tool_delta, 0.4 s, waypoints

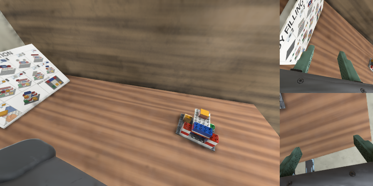R 405 253 -7, 1 100 1, 93 0 -36, 110. L -713 128 309, 46 72 51, 87 -49 -10, 50. Base. Head 21 42. Camera 454, 0 67 74, 100 0 0

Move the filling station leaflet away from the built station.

R500500500 L500500500 B484566468
